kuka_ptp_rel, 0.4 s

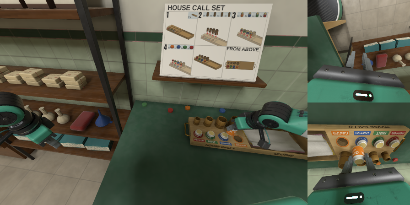R joints 63 97 -74 132 68 -61 46, 444 -458 940, 43 -2 -90, 7 100 1, 37. L joints 111 76 -107 132 90 -84 19, 438 339 1000, 13 -1 -99, 59 81 7, 24. Torso joints 615. Base. Head -8 40. Camera 137 -12 1415, 76 -11 -64, -14 -99 0

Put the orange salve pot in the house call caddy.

R: PTP_REL {A1 2.67, A2 4.06, A3 -5.89, A4 -2.71, A5 0.74, A6 4.53, A7 -4.57}
R: GRIP(34.6)
L: PTP_REL {A1 -0.04, A2 -0.03, A3 -0.04, A4 -0.03, A5 -0.05, A6 0.05, A7 0.00}
